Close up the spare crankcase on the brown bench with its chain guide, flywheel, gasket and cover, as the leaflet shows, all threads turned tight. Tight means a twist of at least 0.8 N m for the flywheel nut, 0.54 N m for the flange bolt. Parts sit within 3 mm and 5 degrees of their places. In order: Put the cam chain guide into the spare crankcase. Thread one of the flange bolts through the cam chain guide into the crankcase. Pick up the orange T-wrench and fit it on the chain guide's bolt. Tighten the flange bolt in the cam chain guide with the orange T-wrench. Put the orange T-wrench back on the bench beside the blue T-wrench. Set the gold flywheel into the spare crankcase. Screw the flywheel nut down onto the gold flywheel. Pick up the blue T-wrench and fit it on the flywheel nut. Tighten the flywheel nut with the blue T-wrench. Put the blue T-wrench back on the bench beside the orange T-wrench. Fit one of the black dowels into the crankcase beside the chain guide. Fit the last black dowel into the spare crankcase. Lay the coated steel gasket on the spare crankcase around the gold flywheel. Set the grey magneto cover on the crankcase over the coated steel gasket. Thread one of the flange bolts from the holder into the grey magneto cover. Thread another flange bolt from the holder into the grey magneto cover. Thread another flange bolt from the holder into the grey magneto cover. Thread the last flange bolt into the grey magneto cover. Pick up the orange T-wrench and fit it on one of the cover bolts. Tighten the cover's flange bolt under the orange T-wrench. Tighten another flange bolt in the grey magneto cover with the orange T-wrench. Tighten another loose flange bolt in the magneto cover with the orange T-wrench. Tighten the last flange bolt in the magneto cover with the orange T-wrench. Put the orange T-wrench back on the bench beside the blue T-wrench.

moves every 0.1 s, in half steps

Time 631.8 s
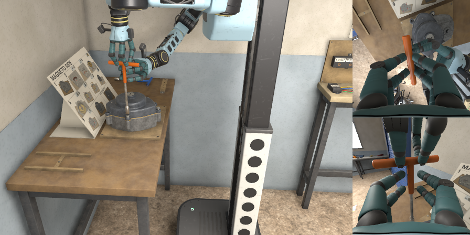C528 R452601528447500415415500553022t519481631i519519631m481520631r481480631e515573638 L451588527501600500538499593007t519508630i519485630m481490630r481513630e471519454

hold
hold
hold
hold
Rt500505500i500495500m500495500r500506500 Lt499482491i500531483m500530481r500468479
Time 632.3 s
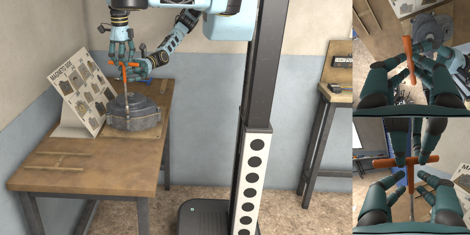C528 R452601528447500415415500553023t519480631i519519631m481520631r481480631e515573638 L451588527501600500538499593007t519508630i519485630m481490630r481513630e471519454

R504500499 Lt499484493i500528486m500527484r500471482
Rt500505500i500495500m500495500r500506500 L502498502t500486494i500526487m500524486r500473484
Rt500505500i500495500m500495500r500506500 Lt500487494i500524488m500523487r500474485
R504498499t500505500i500495500m500495500r500506500 Lt500487494i500522489m500522488r500476486
Rt500505500i500495500m500495500r500503500 Lt500488494i500521490m500521489r500476487
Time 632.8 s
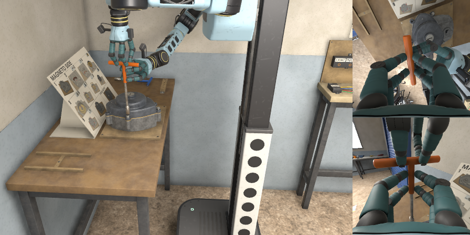C528 R452601528447500415415500553010t519487631i519514631m481514631r481487632e515573638 L451588527501600501538499593008t519509630i519485630m481490630r481513630e471519454

Rt500503498i500494497m500494497r500507497 Li500520490m500520489r500477487
Rt500509496i500485493m500485493r500515493 Li500520491r500478488
Rt500514493i500478488m500478488r500522488 Lt500488495m500520490
Rt500514493i500478488r500522488 Li500519491
hold
Ri500479489 Lm500519490r500479489
Rm500479489
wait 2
Lt500492497i500513495m500514494r500485493
Lt500498499i500504498m500504498r500495498
Lt500501500i500499500m500499500r500501500
Lt500503500i500497500m500497500r500503500
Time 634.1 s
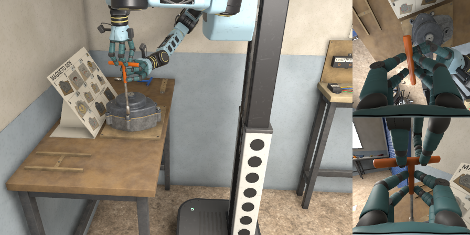C528 R452601528447500415415500553006t519489630i519512631m481512631r481489631e515573638 L451588527501600501538499593011t519510631i519483631m481488631r481515630e471519454

L502498500t500506500i500495500m500494500r500505500
Lt500510500i500493500m500492500r500508501
Lt500508500i500497500m500494500r500506501
Lt500504500i500501500r500501501
L504498499
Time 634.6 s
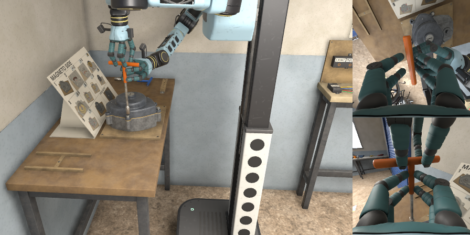C528 R452601528447500415415500553006t519489630i519512631m481512631r481489631e515573638 L451588527501600501538499593025t519520631i519479631m481481631r481521631e471519454

L504496499e500492502
L504488499
L502470500
L503454497500492500500
L501446484500466502500
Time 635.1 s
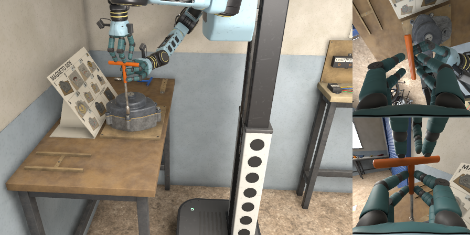C528 R452601528447500415415500553006t519489630i519512631m481512631r481489631e515574638 L451583527501600501535499594023t519520631i519480631m481480631r481520631e472517454

L501448467500434500500
R502492500 L500456451500404500500
R502484500 L499468441500386500500
R502474500 L498476435500376500500e532484450
R508466498 L500480433500372500500e535484452
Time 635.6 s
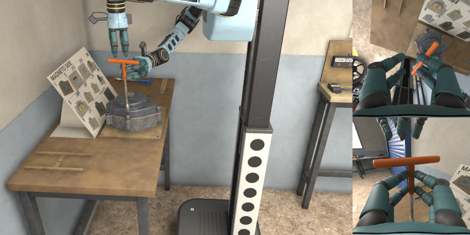C528 R452598528447500415415500553006t519489630i519512631m481512631r481489631e515574639 L450575516500600501463499593023t519520631i519480631m481480631r481520631e477513445

R528466496500498500500 L500482433500372500500
R555474498500496500500 L500484433500372498500
R588492510498492500500 L500484433500372498500
R608504528498490500500 L498484433498372498500
R615500549498490500500 L498486435498374500500e537494463
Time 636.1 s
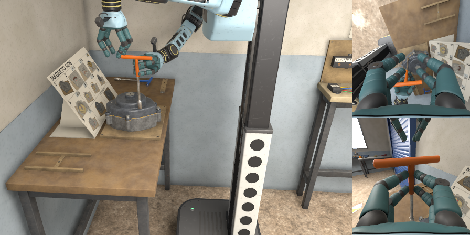C528 R467596531451500413413500549006t519489630i519512631m481512631r481489631e523573644 L449572501499600501403499524023t519520631i519480631m481480631r481520631e485512434

R610490564500492500500 L497488439498386500500
R595482569500492500500 L499490459498424500500
R579480563t500512495 L502494479500462498500
R556490549
R538502533498496500500
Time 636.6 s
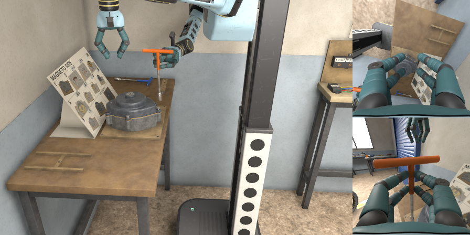C528 R484593543454501411411500546006t519489630i519512631m481512631r481489631e531560657 L449570494500600500402500482023t519520631i519480631m481480631r481520631e490511430

R521506520
R512504510
R507502503
hold
hold
hold
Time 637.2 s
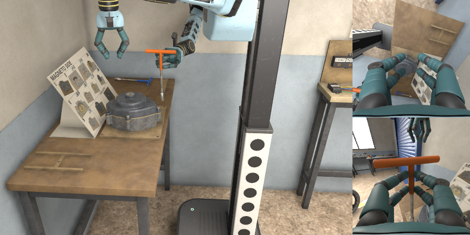C528 R486594545455500411411500545006t519489630i519512631m481512631r481489631e532557658 L449570494500600500402500482023t519520631i519480631m481480631r481520631e490511430

R494508501498500502500
R486518503497500503500
R484524503495500503500
R486524503
R492522502
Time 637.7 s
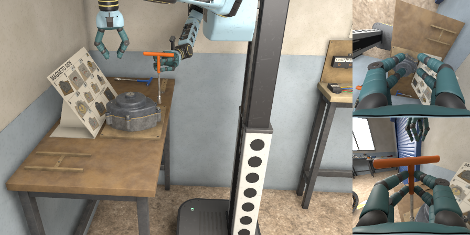C528 R483598546455497411411500545006t519489630i519512631m481512631r481489631e530559656 L449570494500600500402500482023t519520631i519480631m481480631r481520631e490511430

R496520501498502500500
R500514500
R502510500
hold
R502502500
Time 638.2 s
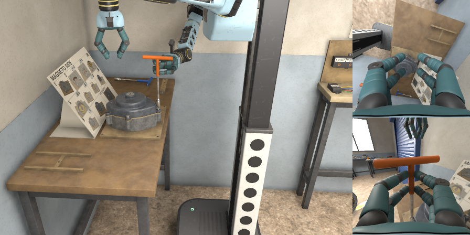C528 R483601546454497411411500546006t519489630i519512631m481512631r481489631e529561655 L449570494500600500402500482023t519520631i519480631m481480631r481520631e490511430

hold
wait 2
R504498501
R505500503
hold
R502502502
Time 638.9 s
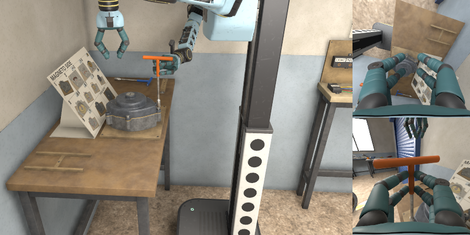C528 R483601546454497411411500546006t519489630i519512631m481512631r481489631e529561655 L449570494500600500402500482023t519520631i519480631m481480631r481520631e490511430

R502502500
R502504500
R502504500
hold
R502504500
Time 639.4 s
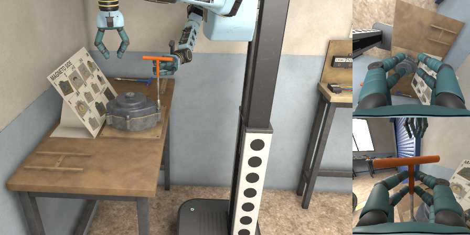C528 R483602546454496411411500546006t519489630i519512631m481512631r481489631e529561655 L449570494500600500402500482023t519520631i519480631m481480631r481520631e490511430

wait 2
R502500500
R502498500
R502494500
R502492500
hold
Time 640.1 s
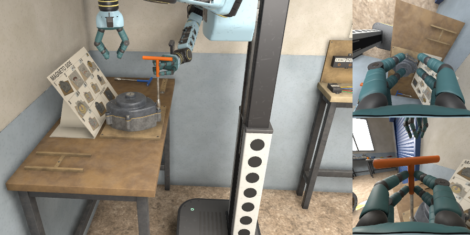C528 R483601546454497411411500546006t519489630i519512631m481512631r481489631e529561655 L449571494500600500402500482023t519520631i519480631m481480631r481520631e490511430

R504498499
R504502499
R502504500
R502504500
R502504500
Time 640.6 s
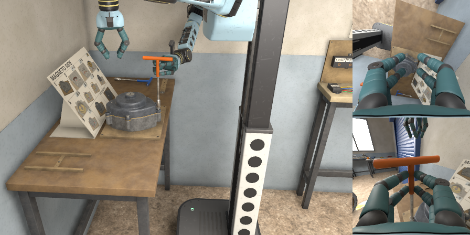C528 R483602546454497411411500546006t519489630i519512631m481512631r481489631e529561655 L449570494500600500402500482023t519520631i519480631m481480631r481520631e490511430

hold
R502502500
hold
hold
hold
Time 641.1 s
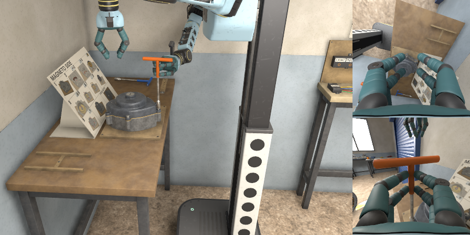C528 R483602546454497411411500546006t519489630i519512631m481512631r481489631e529562655 L449570494500600500402500482023t519520631i519480631m481480631r481520631e490511430

R502502500 L517502523500526502500
R502504500 L533504548500554502500
R504506501 L553508574500584500500
L563510593500604500500
R502502502 L572512605500618500500e450490560
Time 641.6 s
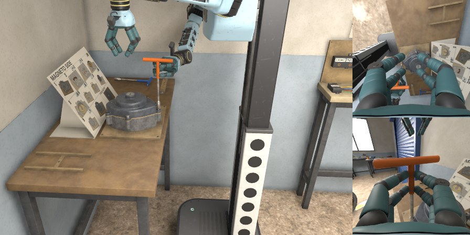C528 R483603546454497411411500546006t519489630i519512631m481512631r481489631e529562654 L457572507499600500405499531023t519520631i519480631m481480631r481520631e486511434

L577514610500624500500e444490573
L580514614500626500500e443490586
L580516614502624500500
L577518608502618500500
L571520599502610500500
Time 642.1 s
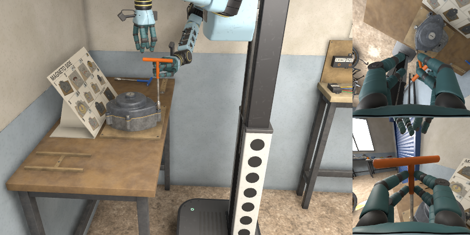C528 R483603546454496411411500546006t519489630i519512631m481512631r481489631e529562654 L473575530500600500465500594023t519520631i519480631m481480631r481520631e474509453

L561522585502596500500
L550522571502582500500
L538524551502558500500
L526522533502536500500
L516518517
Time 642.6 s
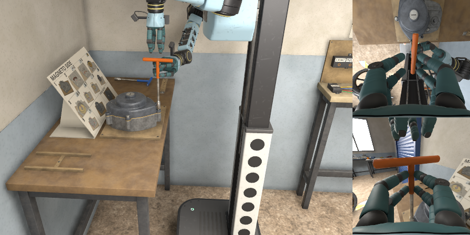C528 R483603546454496411411501546007t519489630i519512631m481512631r481489631e529562654 L481580543500600500511500599023t519520631i519480631m481480631r481520631e468512468

L508510508502506500500
L504504501
hold
L503500497500500500500
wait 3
Ri500478489m500478488r500522488
L502500498
hold
hold
L498522500500502500500
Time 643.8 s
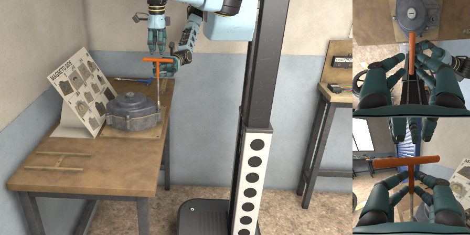C528 R483603546454496411411501546006t519489630i519512631m481512631r481489631e529562654 L482581544500600501514499599023t519520631i519480631m481480631r481520631e468513470

L496544501
L497552503
L498542500
L502526500
hold
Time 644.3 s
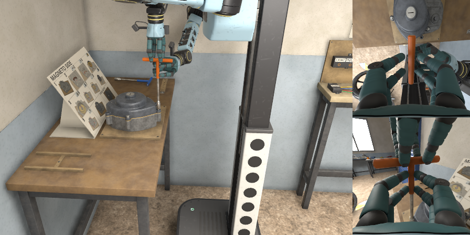C528 R483603546454496411411501546006t519489630i519512631m481512631r481489631e529562654 L481590545501600500515499599023t519520631i519480631m481480631r481520631e467517471

hold
L502500498t500496500i500504500m500504500r500495500
hold
Lt500496500i500504500m500504500r500495500
Lt500496500i500504500m500504500r500495500
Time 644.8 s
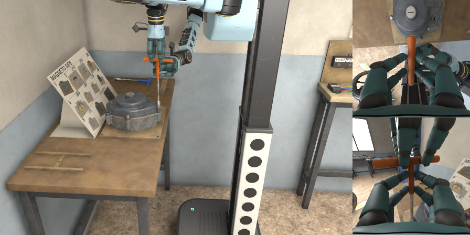C528 R483603546454496411411500546006t519489630i519512631m481512631r481489631e529562654 L481590545500600501515499599016t519516631i519484631m481484631r481515631e467518471

Lt500496500i500504500m500504500r500495500
Lt500496500i500504500m500504500r500499500
Lt500499500i500499500m500500501r500499499
Lt500495498i500508497m500509497r500490496
Lt500489495i500517492m500517492r500480491
Lt500485492i500523488m500523487r500475487
Li500522489m500522488r500477488
hold
Lt500487494
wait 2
R502502500t500506498i500489495m500488495r500512495
Rt500499500i500499500m500501500r500501500
Rt500498500i500502500m500502500r500498500
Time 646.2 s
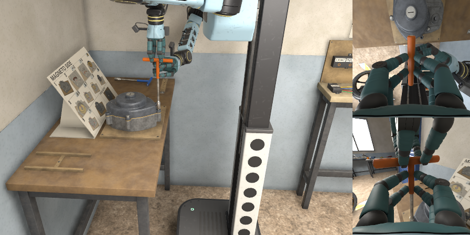C528 R483603546454496411411500546007t519488631i519512631m481512631r481488631e529562654 L481590545501600501515499599008t519512630i519488630m481488630r481512631e467518471

Rt500496500i500504500m500504500r500496500
Rt500494500i500506500m500506500r500493500
Rt500494500i500506500r500493499
Ri500504500r500496500
R503498497
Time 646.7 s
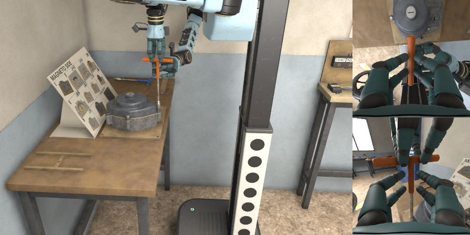C528 R483604546454497411411500546022t519481631i519519631m481519631r481481631e529562654 L481590545501600501515499599008t519512630i519488630m481488630r481512631e467518471

hold
hold
R501500494 L502498498500522500500e500496502
R495502485 L501498496500558500500
R490504473 L503498495500590500500
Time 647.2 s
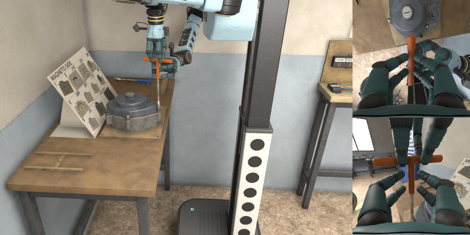C528 R482604545454496411411501546023t519480631i519520631m481520631r481480631e529563654 L481590545501600500533499594008t519512630i519488630m481488630r481512631e467517471

R485506460 L503498493500608500500
R486506462t500504500i500495500m500495500r500506500 L503498493502614500500
R490504473 L503498493502616500500
Rt500504500i500495500m500495500r500506500 L503498493502616500500e502498498
R502498498t500504500i500495500m500495500r500506500 L503498493500616502500
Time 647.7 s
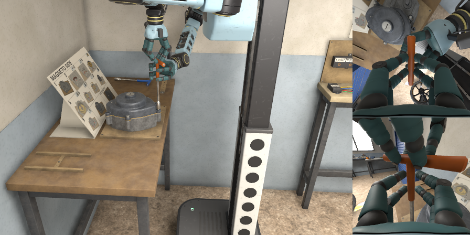C528 R479605539454497411411501546014t519484631i519515631m481515631r481486631e527567650 L481590543501600500592499539008t519512630i519488630m481488630r481512631e467518470

Rt500504500i500495500m500495500r500506500 L503498495500616502500
R504498501t500504500i500495500m500495500r500506500 L503500497500616500500
R504500501t500504500i500495500m500495500r500506500 L502500498500616500500
Rt500504500i500495500m500495500r500505499 L502498498500616500500
Rt500504500i500495500m500495500 L502498498500616500500
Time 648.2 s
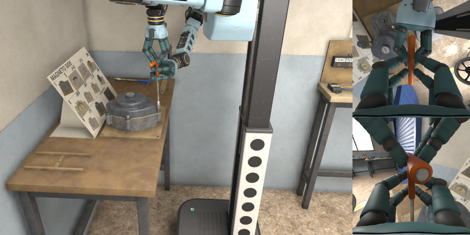C528 R480605540454497411411500546001t519490631i519508631m481508631r481494631e527567650 L481591543501600500590499456008t519512630i519488630m481488630r481512631e467518470

Rt500504500i500496500m500495500r500502500 L503500497500618500500
R504498499t500504500i500497500m500496500r500502500 L503500497500618500500e500496502
R504498501t500501500i500497499m500496499r500504499 L503498497500616500500
Rt500507497i500488495m500488494r500513494 L502498498500616500500
Rt500504498i500493497m500493497r500508497 L502498500500616500500
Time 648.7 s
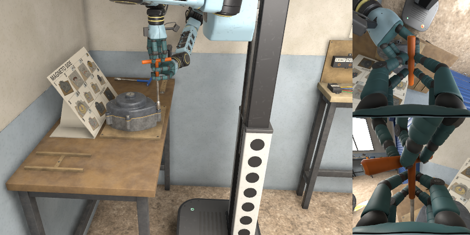C528 R480605540454497411411500546000t519493631i519506631m481506632r481494632e527567651 L481591543500600499526499403008t519512630i519488630m481488630r481512631e467518470

L502500500500596500500
Rt500503499 L502500500500560500500
Rm500494497r500507497 L502498498t500493498i500511496m500512495r500488495
Rt500502499 Lt500501500i500501500m500501500r500501500
Rr500506497 Lt500502500i500498500m500498500r500502500
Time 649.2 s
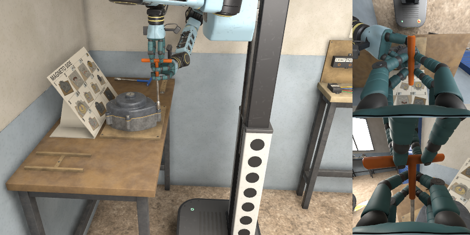C528 R480605540454497411411501546000t519493631i519506631m481506632r481494632e527567651 L481590543500600499491499400010t519513630i519487631m481487631r481513631e467518471

Rm500494497 Lt500504500i500496500m500496500r500504500
Lt500510500i500489500m500489500r500511500
Rm500495497 Lt500514501i500485500m500485500r500515500
Rr500505497 Li500489500m500488500r500512500
Ri500495498
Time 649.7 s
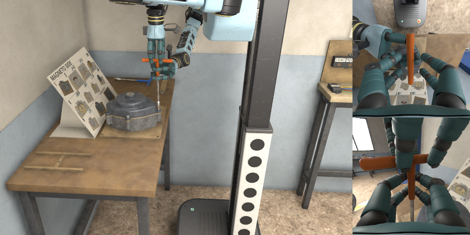C528 R480605540454497411411500546000t519493631i519505631m481507631r481494631e527567651 L481590543500600499491499400036t519526631i519474631m481474631r481526631e467518471

Lm500498500r500502500
Rm500495498
hold
Rt500502499 L503496497
L503484497
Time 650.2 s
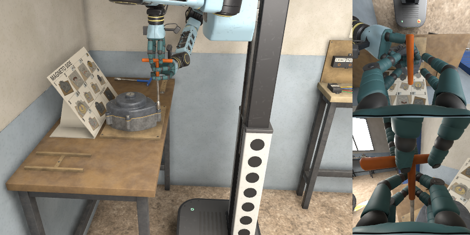C528 R480605540454497411411500546000t519493631i519505631m481507631r481494631e527567651 L481590543500600499491499400040t519528631i519472631m481472631r481528631e467518470

Rm500496498r500504498 L502464500
Ri500496498 L502458500500476502500
L502468500500430500500
L502484498500390500500e502484502
L502496498500366500500e502486502
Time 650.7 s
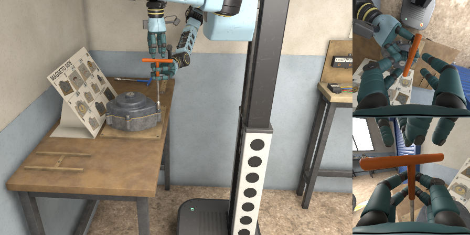C528 R480605540454497411411500546000t519492631i519505631m481507631r481494631e527567651 L481584543500600499532499405040t519528631i519472631m481472631r481528631e467515470

Re490496500 L502498498500360500500
L502500498500358500500
Rt500502499 L503498497500358500500
Rr500504498 L503500497500358500500
L503500497500358500500
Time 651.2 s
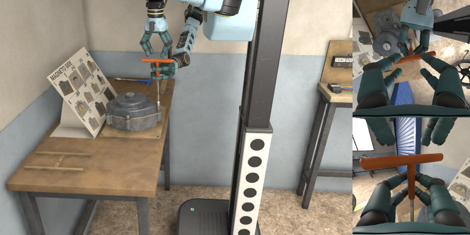C528 R480605540454497411411500546000t519492631i519505631m481507631r481494631e526566651 L481584543501600499598499480040t519528631i519472631m481472631r481528631e468513470

Ri500496498 L502500500500358500500e502488500
L502498500500358500500
L502498500500358502500
Rm500497498 L503500497500358502500
L503500497500356500500
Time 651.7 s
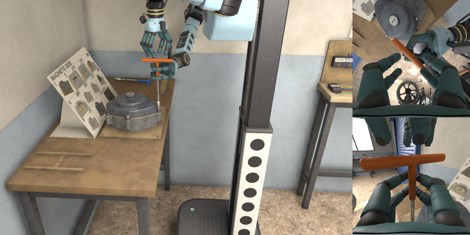C528 R480605540454497411411500546000t519492631i519505631m481507631r481494631e526566651 L481584543501600500574499567040t519528631i519472631m481472631r481528631e468510470

Rr500503498 L503498497500356500500e504482499
L502498498500358500500
L502500498500358500500
R502500500t500501499 L502500500500358500500
Ri500497498 L504500499500358500500
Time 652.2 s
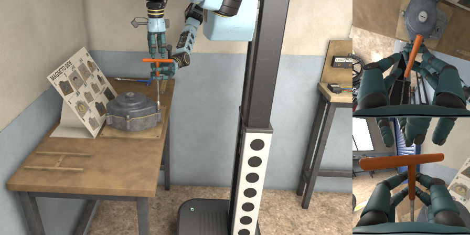C528 R480605540454497411411500546000t519492631i519505631m481507630r481494630e526566651 L481584543500600501469499595040t519528631i519472631m481472631r481528631e469507470

L504498499500358500500
Rt500502499i500497498 L502498498500358500500e506478507
L502498498500358500500
L502500498500356500500
L504500499500356500500
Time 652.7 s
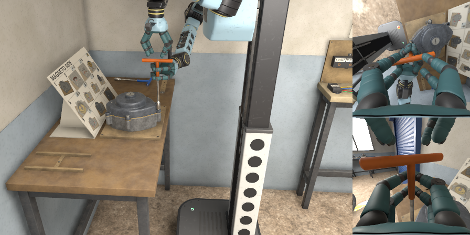C528 R480605540454497411411500546000t519492630i519505630m481507630r481494630e526566651 L481584543499600501402499520040t519528631i519472631m481472631r481528631e470503472

L502500500500358500500
L502498498500358500500
L502498498500358500500e508476510
L503500497500358500500
L504500499500382500500
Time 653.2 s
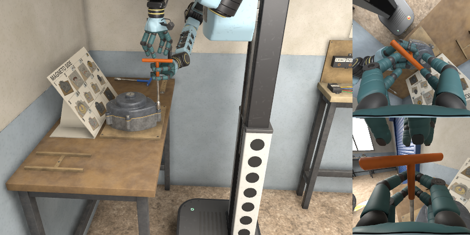C528 R480605540454497411411500546000t519492630i519505630m481507630r481494630e526566651 L481584543499600499433499426040t519528631i519472631m481472631r481528631e471499474

L504498499500426500500
L502498498
Rt500508497i500488495m500488495r500512495
Rt500513494i500480489m500480489r500521489
Rt500515493i500477487m500477487r500523487 L502500498
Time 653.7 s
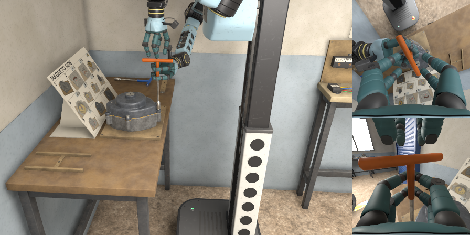C528 R480605540454497411411500546000t519494630i519504630m481506630r481495630e526566651 L481584543499600499451499413040t519528631i519472631m481472631r481528631e472498475

Rm500477487r500523487
Rt500514493
Rm500477487r500523487
hold
L504504499500498500500
Rt500515493m500476487 L506514501500492500500
Ri500477487r500524487 L509524502500490500500
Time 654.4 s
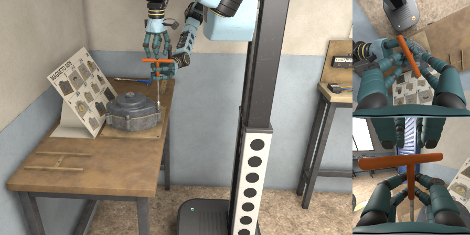C528 R480605540454497411411500546000t519494630i519504630m481505631r481495630e526566651 L482586543499600499453499412040t519528631i519472631m481472631r481528631e472498475

Rt500512494i500481489m500480489r500520489 L507528503
Rt500505498i500491495m500490495r500510495 L504526501
Rt500500499i500497499m500496498r500504498 L503520497
Rm500497498r500504498 L502514498t500495500i500504500m500505500r500495500
Rt500501499i500497498r500504498
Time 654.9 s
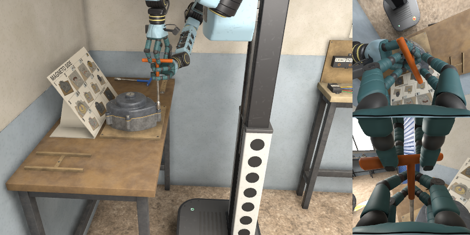C528 R480605540454497411411500546000t519492630i519505631m481507631r481494631e526566651 L482590544500600499455499411039t519527631i519473631m481473631r481527631e471500477

Lt500495500i500504500r500495500
Lt500495500i500504500m500505500r500495500
Lt500495500i500504500m500504500r500495500
Rr500504498 Lt500495500i500504500m500504500r500495500
Lt500495500i500504500m500504500r500501500
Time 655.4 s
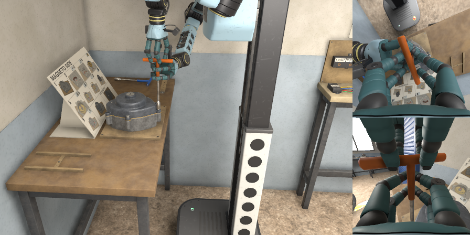C528 R480605540454497411411500546000t519492630i519505630m481507631r481494631e526566651 L482591544499600499455499411025t519519631i519478631m481479631r481521631e471500478

Rm500496498 Lt500495500i500504500m500504500r500502500
Rr500503498 Lt500495500i500504500m500504500r500502500
Lt500495500i500499500m500504500
Lt500495500m500504500
Lt500495500i500498500m500504500
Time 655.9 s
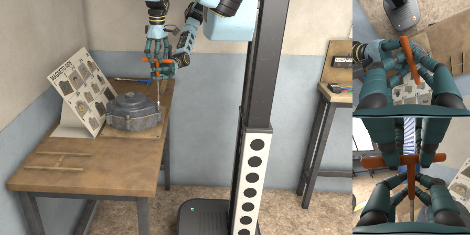C528 R480605540454497411411500546000t519492630i519505630m481507631r481494631e526566651 L482591544500600499455499411015t519511631i519480631m481485631r481522631e471500478

Lt500495500m500504500
Lt500495500m500504500
Lt500500499m500504500
Lt500501500m500504500
Lm500505500
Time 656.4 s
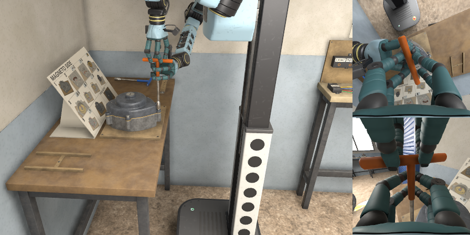C528 R480605540454497411411500546000t519492630i519505630m481507630r481494631e526566651 L482590544500600499455499411014t519509631i519478631m481490631r481522631e471500478

Rm500497498 Lm500505500
Lt500495498i500506498m500504498r500494498
Lt500489495i500515495m500511494r500484495
Lt500484492i500523491m500519489r500476491
Lt500485492i500523491m500521488r500478491
